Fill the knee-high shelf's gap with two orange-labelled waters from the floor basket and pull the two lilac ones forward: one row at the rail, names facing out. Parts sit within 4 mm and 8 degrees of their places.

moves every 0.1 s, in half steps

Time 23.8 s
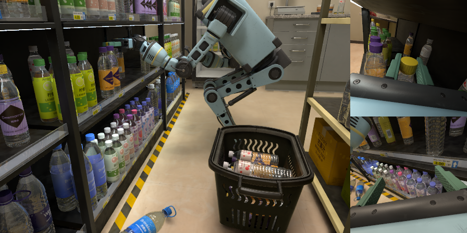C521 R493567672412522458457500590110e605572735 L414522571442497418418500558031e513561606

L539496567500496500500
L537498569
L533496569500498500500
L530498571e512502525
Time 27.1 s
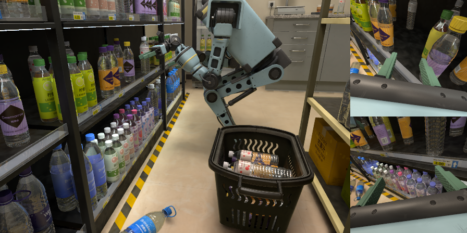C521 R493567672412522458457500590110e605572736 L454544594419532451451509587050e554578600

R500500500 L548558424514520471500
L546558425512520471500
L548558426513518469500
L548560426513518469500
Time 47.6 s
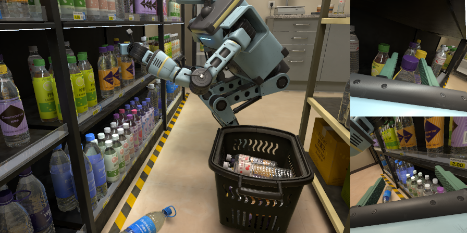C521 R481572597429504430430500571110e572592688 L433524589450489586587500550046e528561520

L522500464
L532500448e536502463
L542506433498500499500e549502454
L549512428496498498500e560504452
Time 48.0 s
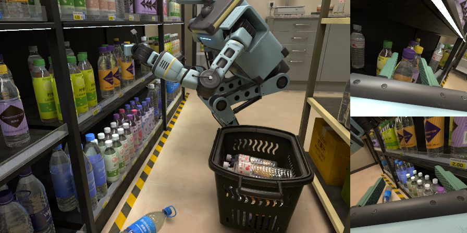C521 R481572597429504430430500571110e572592688 L440525577450490586586500551046e535562513

L557526431495494496500e573506449
L561538435492492494500
L565548437490490493500
L567552438488490493500
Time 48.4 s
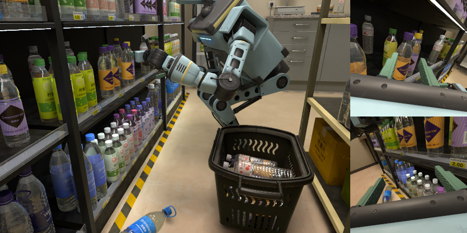C521 R481572597429504430430500571110e572592688 L454534562443498582582500557046e553563502

L569556438489488491500
L569556438489488491500e603480460
L569558438489488491500e603472465
L569556438487488490500
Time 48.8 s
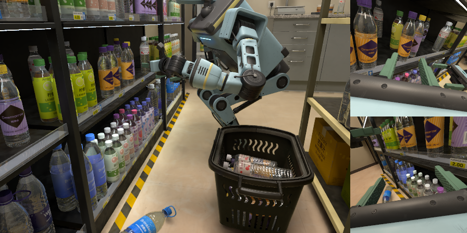C521 R481572597429504430430500571110e572592688 L469547548436509576576499564046e576559493

L569558438487488490500
L569556438487488490500
L568556440488488488500
L567554442486488487500e584480508
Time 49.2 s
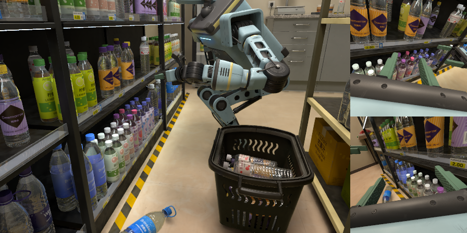C521 R481572597429504430430500571110e572592688 L484559535430522568570500571046e597551490

L569556438484486486500e581488518
L569560437485486485500
L572560436484484482500
L572560436483482479500
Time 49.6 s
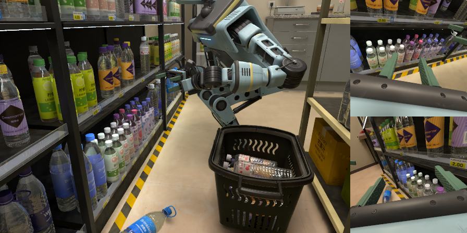C521 R481572597429504430430500571110e572592688 L499571522427538557562501579046e614548495

L572562436481482479500
L572566436482482477500
L572566436482482477500e552474525
L572568436483482475500
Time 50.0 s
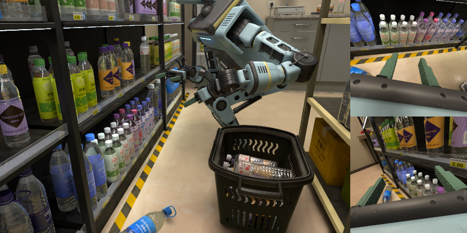C521 R481572597429503430430500571110e572592688 L515585508429557540551503586046e628543501

L572570436482482472500
L571570437482482472500
L570570439482482472500
L570572441482482472500
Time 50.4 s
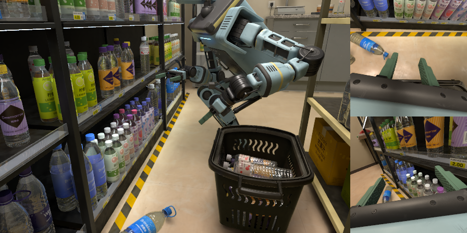C521 R481572597429504430430500571110e572592688 L530600494438575522540505592046e635538504

L571574442482484470500
L571572442482484470500
L571572442482482472500
L571572442482482472500
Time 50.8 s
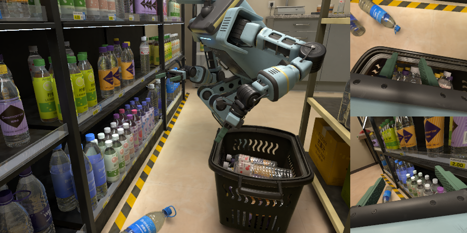C521 R481572597429504430430500571110e572592688 L546616482454589505529510595046e637535505

L566572444483482473500
L561572446485484474500
L544574454487488479500
L530578463490490483500
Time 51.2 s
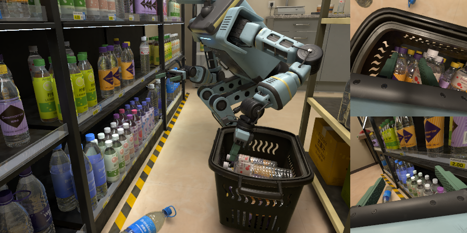C521 R481572597429504430430500571110e572592688 L557633471470595491521515597046e634537503

L509576474494494489500
L496570483496498494500
L491552490
L493534495
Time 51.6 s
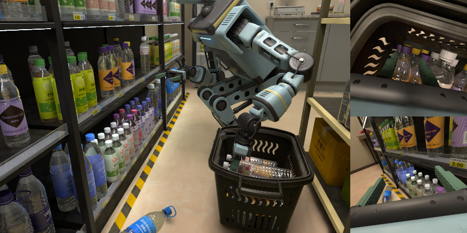C521 R481572597429504430430500571110e572592688 L557646468474596489520517596046e626544500

L496516498
hold
hold
L498506499500498500495
L495514496
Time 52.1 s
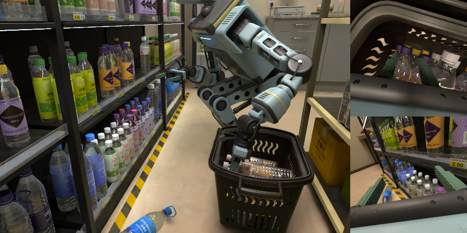C521 R481572597429504430430500571110e572592688 L556648468474596489520517597041e625546500

L492526492
L491536490
L489542491
L489544491
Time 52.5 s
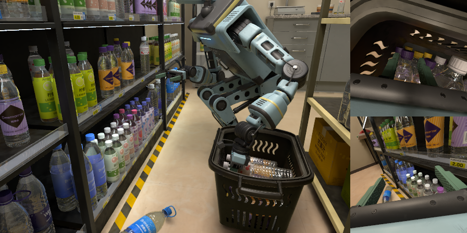C521 R481572597429504430430500571110e572592688 L554655466474596489520517597041e620552501

L489542491
L490540493
L491534496
L493528495
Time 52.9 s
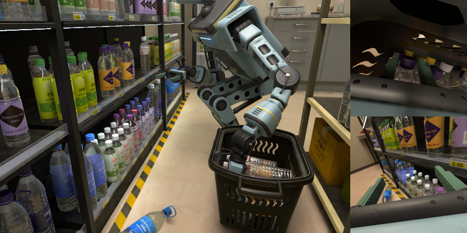C521 R481572597429504430430500571110e572592688 L551664465474596489520516597041e614559503

L497520497
L500514500
hold
hold
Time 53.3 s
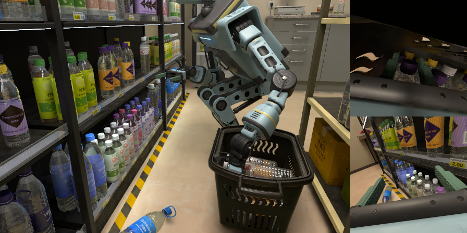C521 R481572597429504430430500571110e572592688 L551666464474596489520516597041e612562503

L500502500
L500502500497500501460
hold
hold
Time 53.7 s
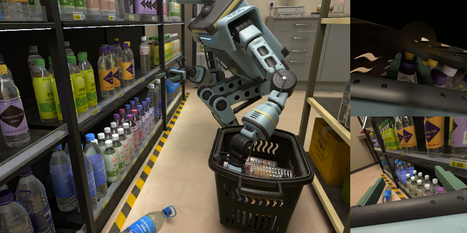C521 R481572597429504430430500571110e572592688 L551667464474596489520517597031e612562504

L501500498
hold
hold
L501500498
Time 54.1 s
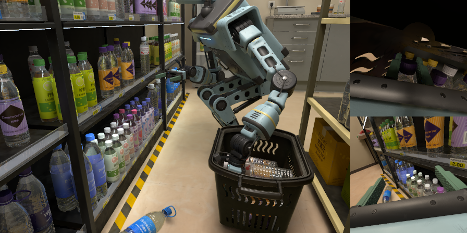C521 R481572597429504430430500571110e572592688 L551667464474596489520517597031e612562504

hold
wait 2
R499502502 L501492498500500504500
R500502504 L499482497500500509500
R503502508 L498466499504500517500
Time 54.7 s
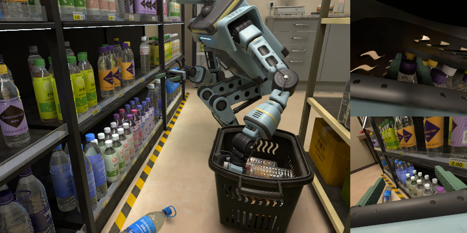C521 R481573597429504430430500571110e572592689 L551664464470595490519517597031e614561503

R504504511 L496450500505500524500
R502506514 L496436500506500531500
R504506517 L496430500506500536500
R504504517 L498426499506500536500
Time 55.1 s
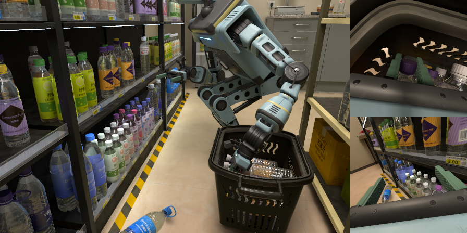C521 R482574600429504430430500571110e573591692 L550653464452587493516516597031e623554505

R502504514 L503424497508500536500
R500504509 L508428497508500536500
R500502504 L511430496506500536500
L513430495504500535500
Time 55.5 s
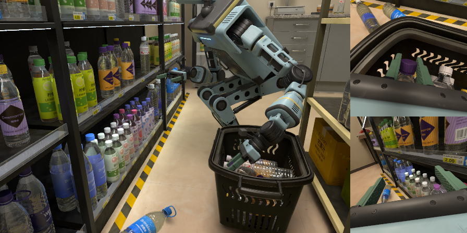C521 R483574602429504430430500571110e574591694 L552637464429570498511514598031e632558517

L516432494504500535500
L518436495506500536500
L518438495507500534500
L519436495508498532500e507508518
